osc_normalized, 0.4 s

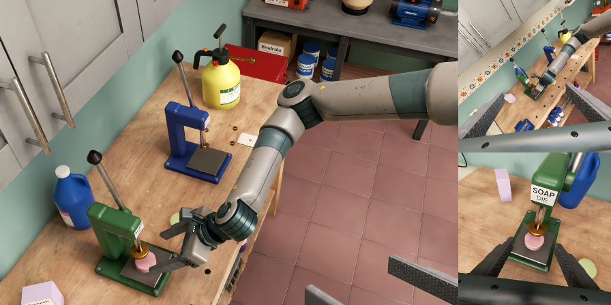R 711 -370 104, 65 -29 -70, -41 -91 0, 86. L 478 2 557, 32 -80 -50, -94 -19 -29, 128. Camera 685 183 1031, -17 -66 -73, -97 26 0

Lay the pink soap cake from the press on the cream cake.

[0.173, -0.084, -0.196, 0.002, 0.001, -0.014, -0.34, 0.000, 0.000, 0.000, 0.000, 0.000, 0.000, -1.00]
